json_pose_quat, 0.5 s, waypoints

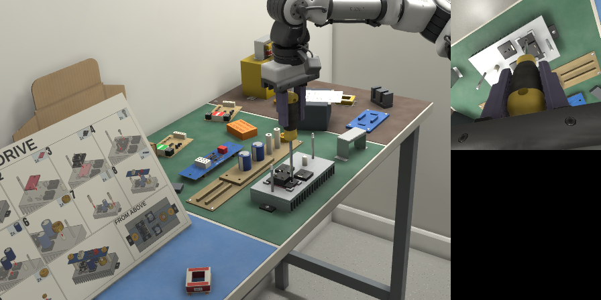R 601 211 196, 0 0 -100, -12 99 0, 31. Base. Camera -306 831 697, 79 -41 -46, -49 -87 -7
{"arm": {"position": [0.601, 0.211, 0.196], "rotation": [0.001, -0.060, 0.998, 0.001], "gripper": 0.031}, "base": [0.000, 0.000, 0.000]}

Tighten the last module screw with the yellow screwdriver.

{"arm": {"position": [0.602, 0.214, 0.193], "rotation": [-0.001, 0.460, 0.888, -0.001], "gripper": 0.022}}
